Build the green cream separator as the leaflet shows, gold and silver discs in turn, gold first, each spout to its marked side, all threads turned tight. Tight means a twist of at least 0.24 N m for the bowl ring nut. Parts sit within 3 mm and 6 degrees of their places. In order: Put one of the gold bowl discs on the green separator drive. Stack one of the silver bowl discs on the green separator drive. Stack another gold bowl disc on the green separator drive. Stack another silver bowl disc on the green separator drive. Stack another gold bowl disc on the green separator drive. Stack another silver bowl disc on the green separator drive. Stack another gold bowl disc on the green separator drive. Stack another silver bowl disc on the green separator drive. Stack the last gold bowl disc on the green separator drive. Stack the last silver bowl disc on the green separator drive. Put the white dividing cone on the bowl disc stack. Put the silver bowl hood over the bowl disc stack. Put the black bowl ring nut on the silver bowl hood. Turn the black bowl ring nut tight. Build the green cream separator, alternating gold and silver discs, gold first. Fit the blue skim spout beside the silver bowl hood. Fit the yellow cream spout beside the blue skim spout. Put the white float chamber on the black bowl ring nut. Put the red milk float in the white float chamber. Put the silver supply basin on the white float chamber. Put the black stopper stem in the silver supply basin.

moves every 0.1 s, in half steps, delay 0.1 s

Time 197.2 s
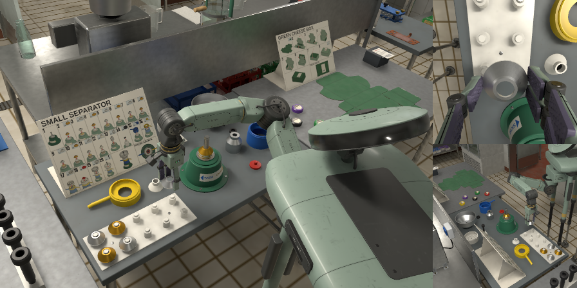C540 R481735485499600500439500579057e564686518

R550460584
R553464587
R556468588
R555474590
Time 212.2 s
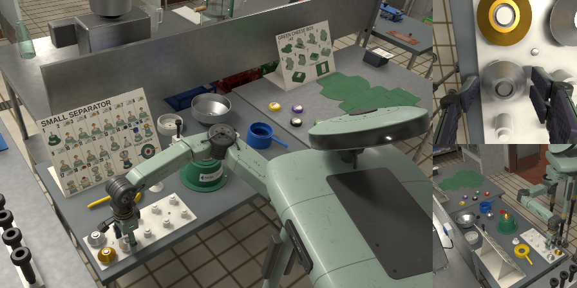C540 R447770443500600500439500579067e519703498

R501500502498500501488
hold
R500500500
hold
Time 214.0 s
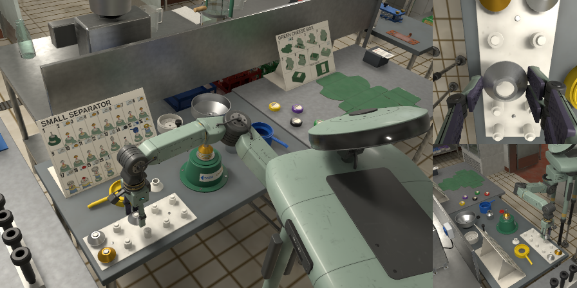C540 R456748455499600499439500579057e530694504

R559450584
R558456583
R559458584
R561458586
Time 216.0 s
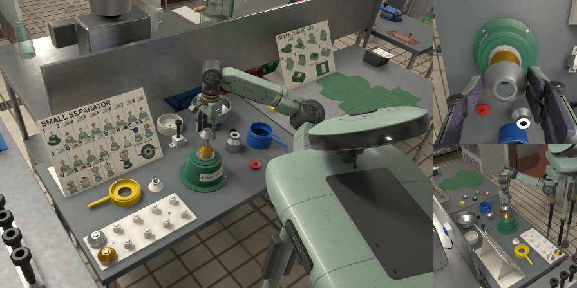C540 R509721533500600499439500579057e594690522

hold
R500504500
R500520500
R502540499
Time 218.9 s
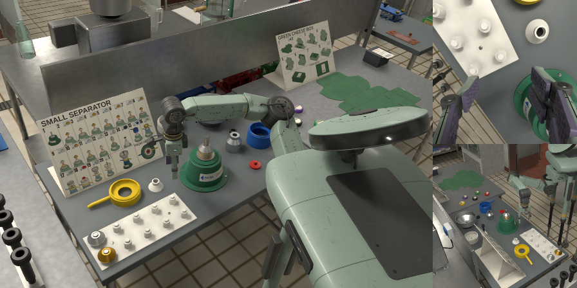C540 R479735493501600500485500599066e564687519

R432540413500532500500
R432540415498532501500
R432540415499532503500e413534470
R434538414501534502500e413540465
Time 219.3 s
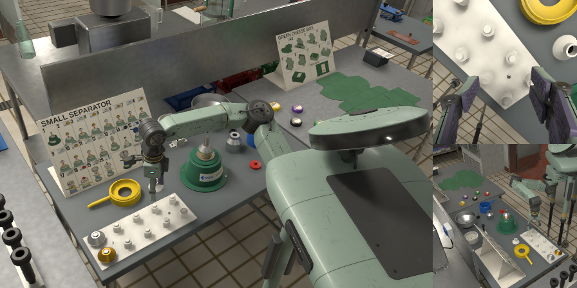C540 R465743475501600500509500600066e547688513

R434538412501534502500
R432538413501532502500
R431536411499532503500
R432536413498532501500
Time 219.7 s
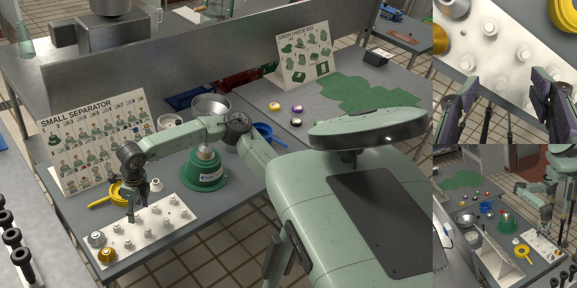C540 R452751457501600501532499595066e529694503

R432532413498534501500
R433530417501532502500
R444522427501528502500
R457516446501520502500
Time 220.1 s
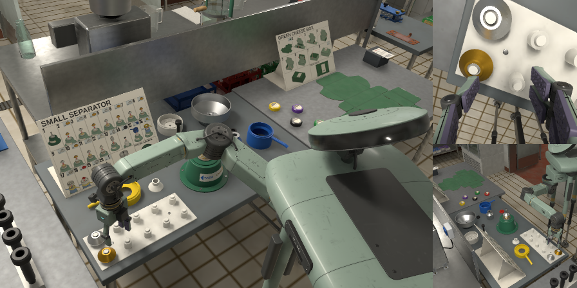C540 R438758439501600500553499585066e514697488

R476506473
R491502493499504503500
R499500503
hold
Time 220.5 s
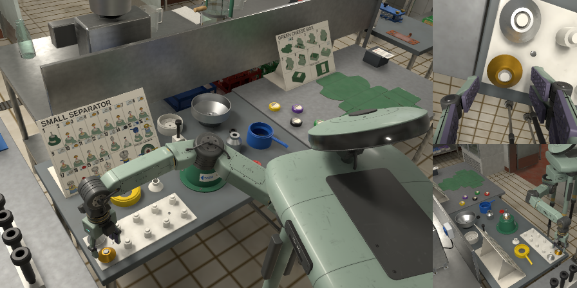C540 R432760431501600500560499580066e508699480

R500504500
R500520500
R501538502
R501546502
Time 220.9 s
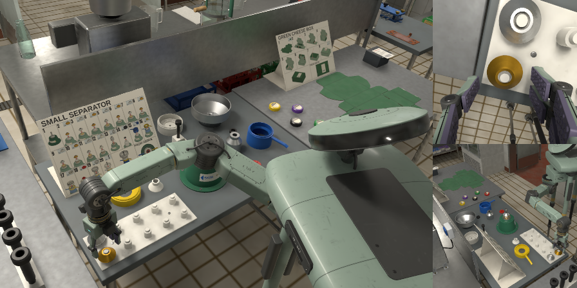C540 R432761432500600500561500580066e509700481

R500542500
R500526500
R500512500
R500504500
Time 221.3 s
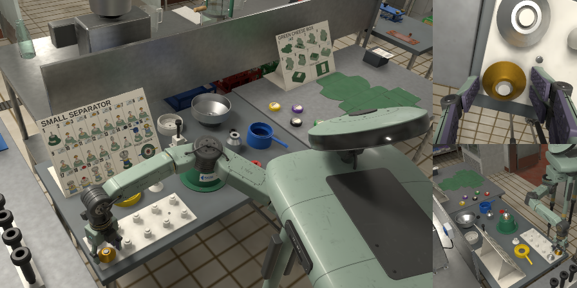C540 R433769432500600500561500580066e508703482

hold
R500500500500500500488
hold
hold
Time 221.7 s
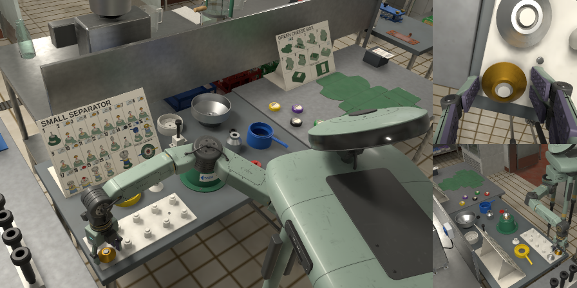C540 R433770432500600500561500580065e508704482

hold
hold
hold
R500472500
R500442500
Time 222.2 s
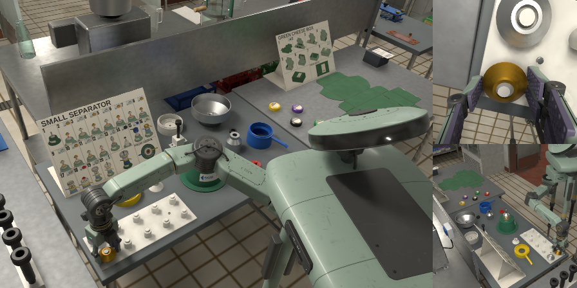C540 R433770432500600500561500580056e508704482

R500408500
R503394501
R511392513
R522400528
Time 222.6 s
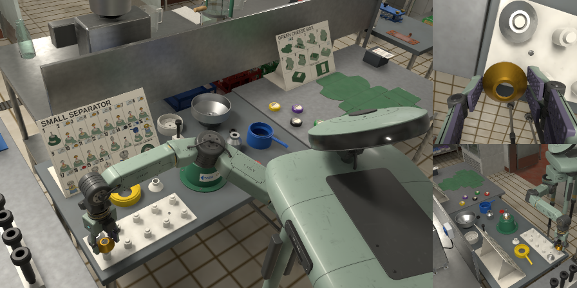C540 R433754432500600500561500580056e509696480

R539424551
R555442569
R562464583
R570474591
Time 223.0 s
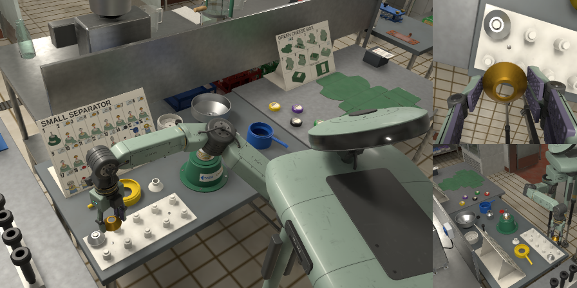C540 R440737441499600500561501580056e517688487

R572482592
R570482591
R570482591
R571482595
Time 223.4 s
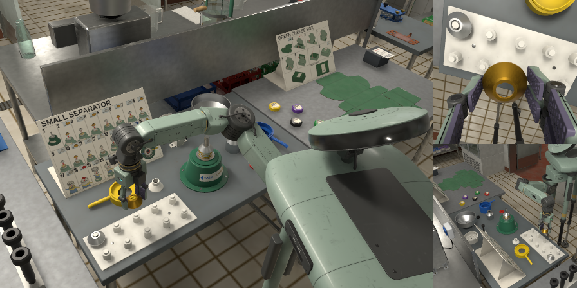C540 R454732459499600500561501580056e533684501

R572482590e582502550
R570482591
R570482591
R570482591
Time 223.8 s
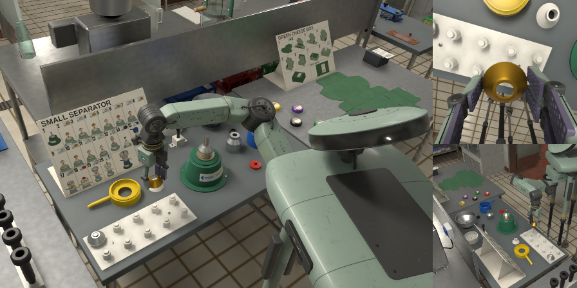C540 R468728478499600500561501580056e551683512

R570482591
R569482589
R571480593
R570480591
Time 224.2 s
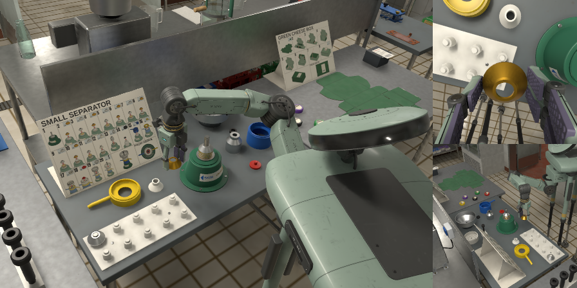C540 R482725497499600500561501580056e568684518

R570484591
R572488592
R572494592
R569498589
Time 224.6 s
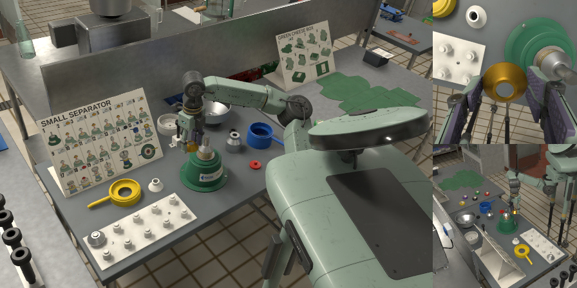C540 R496721516499600500561501580056e583685521

R556502573
R540504553
R522504530
hold
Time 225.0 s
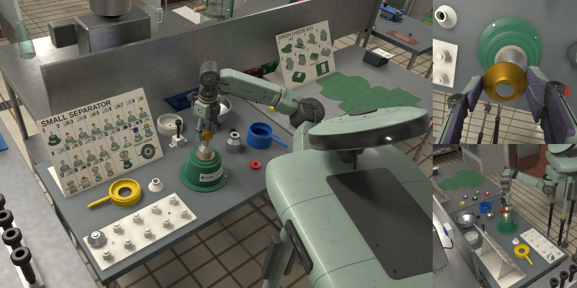C540 R508721531499600499561501580056e594688521

hold
hold
hold
R500518500
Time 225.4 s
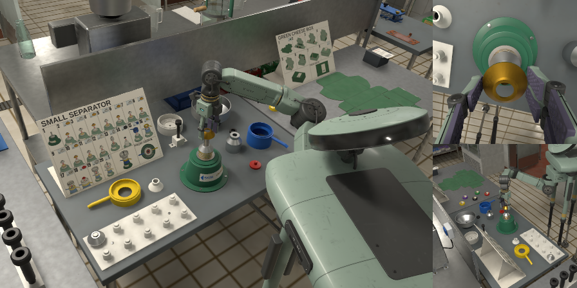C540 R509721533500600500561500580056e594688521

R500538500502500499500e504524509
R500552500e506530510
R498554501
R500554500
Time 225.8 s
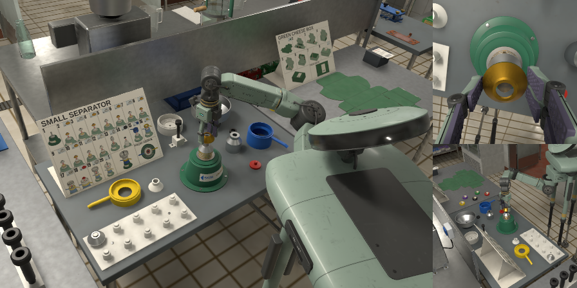C540 R509728533500600501561499580056e595692523

R500550500
R500532500
R500514500500500500510
hold
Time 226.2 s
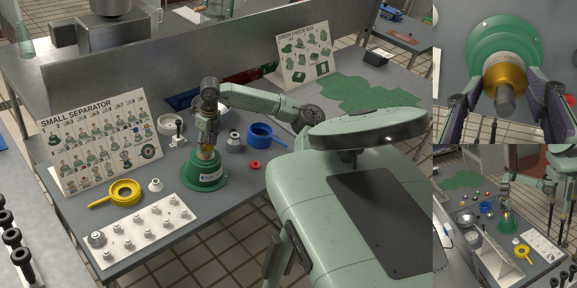C540 R509737533500600501561499580056e597696524

hold
R500500500
hold
hold
R500474500
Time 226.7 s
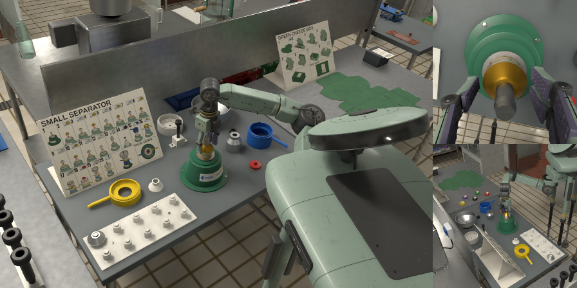C540 R509738533500600501561499580066e597696524

R499446498
R493420494
R486416486
R470436473
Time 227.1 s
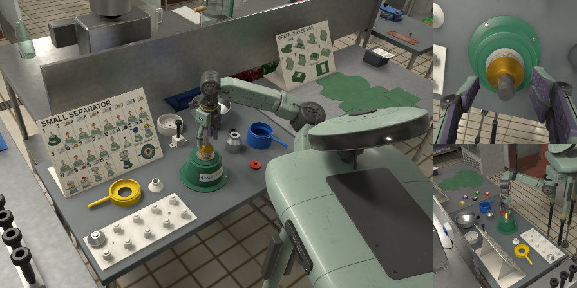C540 R509729533500600501561499579066e595692523

R457464461
R442500445
R431522433
R423536425
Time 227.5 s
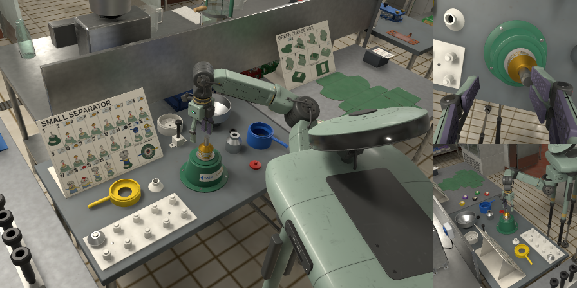C540 R501720525500600501561499580066e587686521

R422538427
R423540429
R422540427
R422540425e422518492
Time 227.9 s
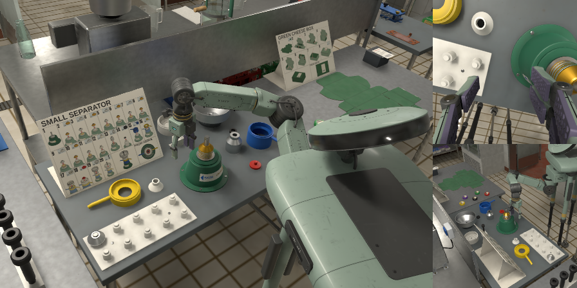C540 R485728510501600501561499580066e572686520

R425538428
R422540427
R425540428
R425540428
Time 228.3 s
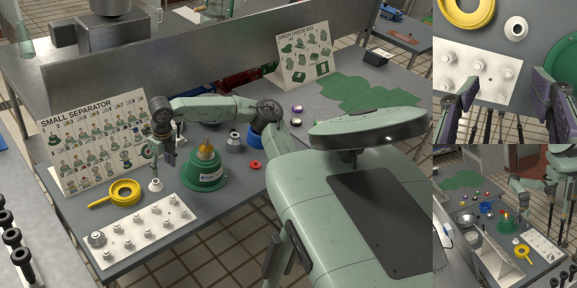C540 R469736495501600501561499580066e555689517

R425538428
R422540427
R422540427
R422540425
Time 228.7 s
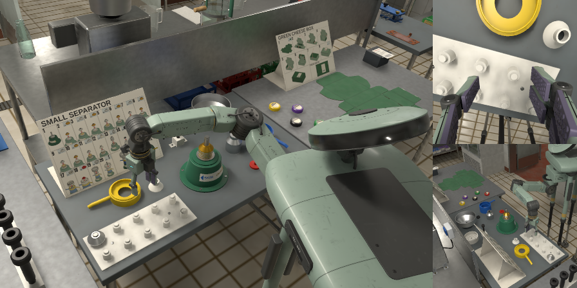C540 R454744480501600501561499580066e538692510

R423538425
R422538427
R423536429
R423536429
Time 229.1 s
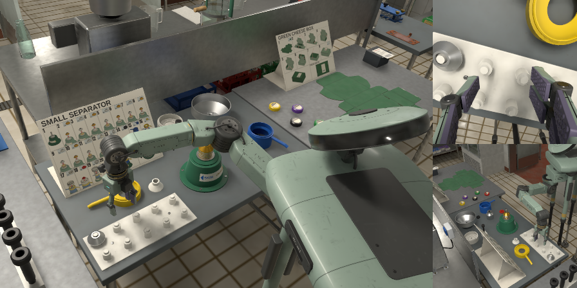C540 R438752464501600501561499580066e521697497

R426532430
R438526440
R453518456
R474508478
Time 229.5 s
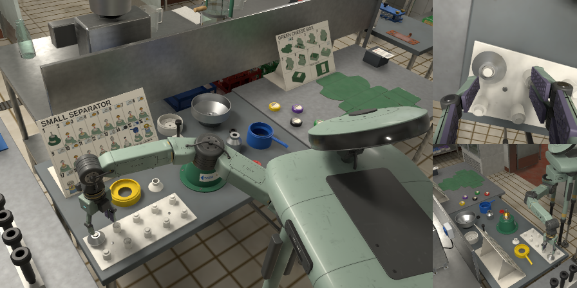C540 R424759450501600501561499580066e508703481

R491502493499500503500
hold
hold
hold
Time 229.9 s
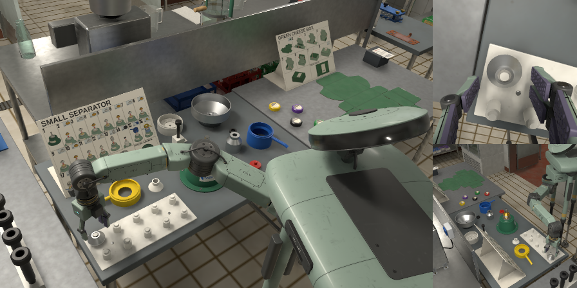C540 R421760447500600500561500580066e506704477

R500520500
R500540500
R500552500
R500542500
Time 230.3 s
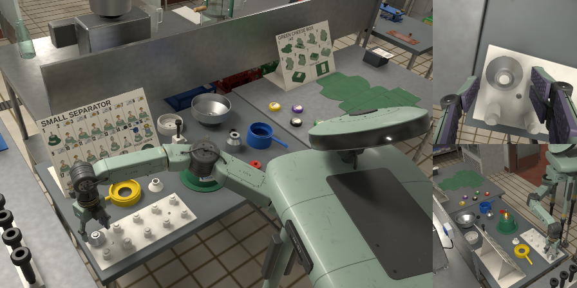C540 R421764447500600500560500580066e506706478

R500528500
R500512500
hold
R500500500500500500488
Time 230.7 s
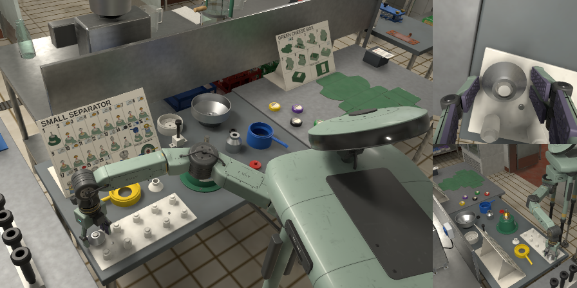C540 R421770447500600500561500580066e505709479

hold
hold
hold
hold
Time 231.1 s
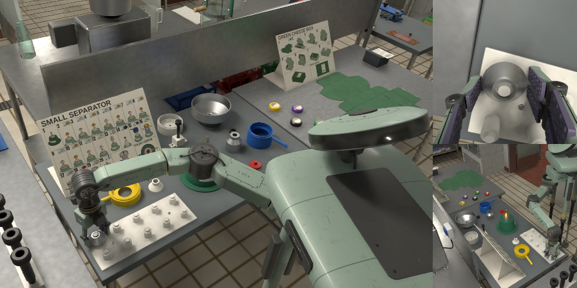C540 R421770447500600500561500580056e505709479

hold
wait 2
R500472500
R500442500
R500412500
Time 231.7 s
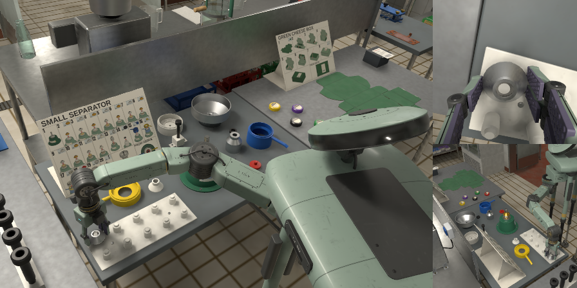C540 R421767447500600500561500580056e505708479

R503400501
R513394510
R524398523
R542422542
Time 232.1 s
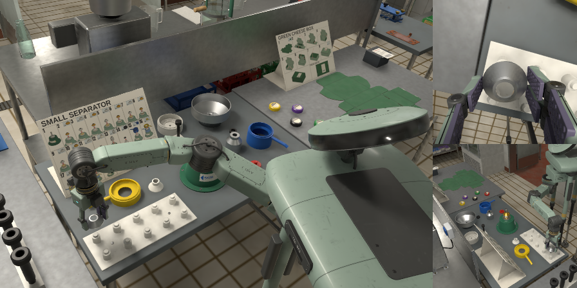C540 R422746448500600500561500580056e507699477

R559442557
R573464570
R578474575
R581482576
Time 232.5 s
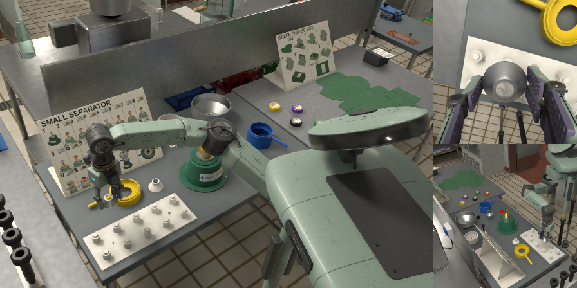C540 R434735460499600500561500580056e517691488

R584480579
R584482577
R583482579
R582482578e583498553
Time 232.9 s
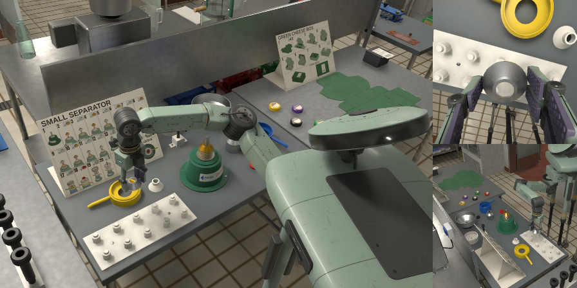C540 R451731476499600500561500580056e533687503

R583482579
R583482579
R583482579
R582480578
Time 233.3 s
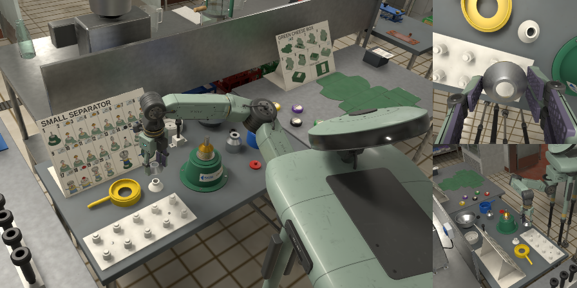C540 R467727492499600500561500580056e551686514

R582480578
R582480578
R581482576
R584484579
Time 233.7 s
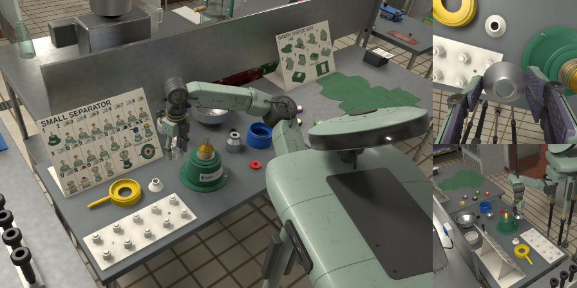C540 R484723508500600500560500580056e569686519

R582488578
R579494576
R578498575
R567502562
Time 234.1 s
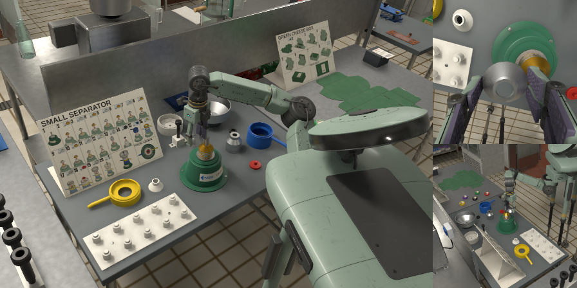C540 R501721524500600500561500580056e585687521

R550504547
R527504524e519512503
hold
hold
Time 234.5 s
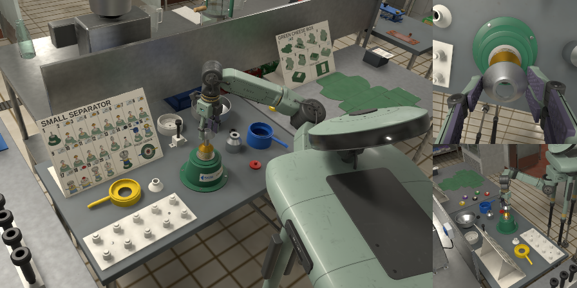C540 R509721533500600500560500580056e594689522

hold
hold
hold
R500518500
R501536502
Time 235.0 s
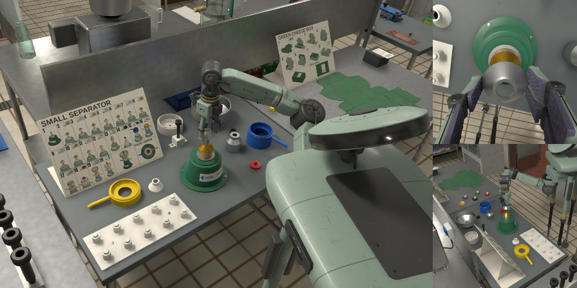C540 R509721533500600500561500580056e594690522

R501550502
R499550503
R500550500
R500546500
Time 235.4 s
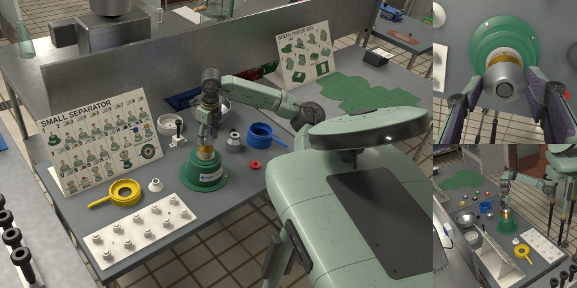C540 R509730533500600500561500580056e596694523

R500530500
R500514500500500500510
hold
hold
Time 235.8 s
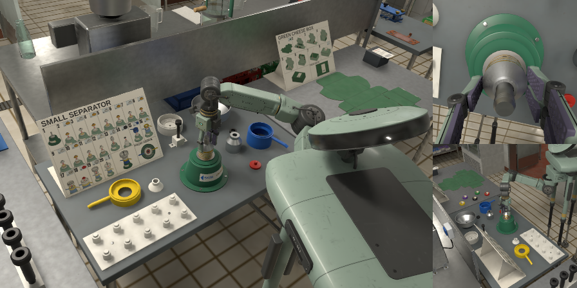C540 R509737533500600500560500580056e597697524

hold
hold
hold
R500472500
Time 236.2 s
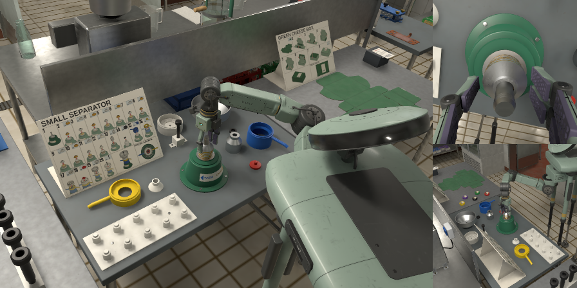C540 R509737533500600500560500580066e597697524

R500440500
R497410499
R492400497
R479418491
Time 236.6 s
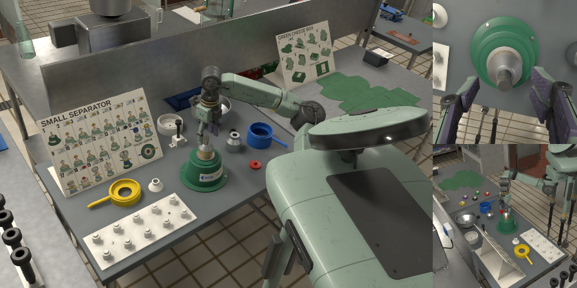C540 R509724533500600500561500580066e595691523

R466446483500500500476
R446492476
R428526470
R416552466
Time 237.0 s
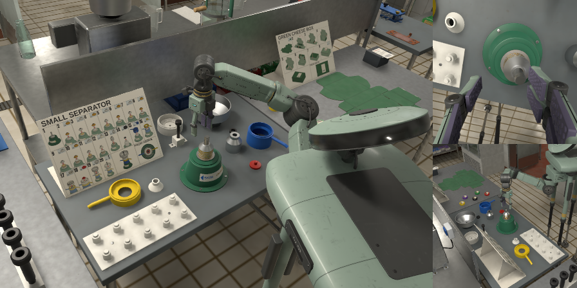C540 R501716529500600500561500580056e587685521

R411564464
R411572464e427532505
R415576464e431538504
R420584467
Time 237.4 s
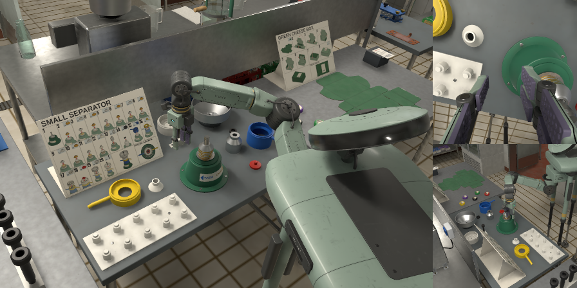C540 R483729522501600500560500580042e572689521

R427590468
R435594472
R441594476
R452582480
